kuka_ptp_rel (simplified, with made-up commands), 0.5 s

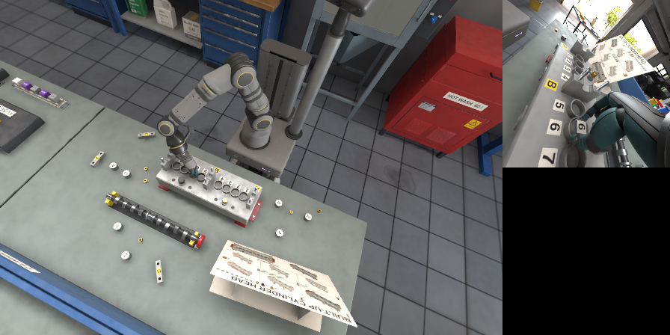R joints 48 15 6 113 38 66 -123, 372 -147 114, 0 0 -100, 49 87 0, 18, tips 13 18 104, 13 59 106, 5 38 53. Torso joints 564. Base. Camera 720 178 990, -47 -12 -87, -41 90 10

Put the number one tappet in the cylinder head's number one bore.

PTP_REL {A1 -3.58, A2 -8.94, A3 2.14, A4 -4.38, A5 -0.82, A6 8.13, A7 11.67}
GRIP(25.8)
SET_thumb({thumb_x -0.4, thumb_y -6.0, thumb_z 0.1})
SET_index({index_x -0.1, index_y 5.9, index_z 0.0})
SET_middle({middle_x 0.0, middle_y 0.0, middle_z 5.1})
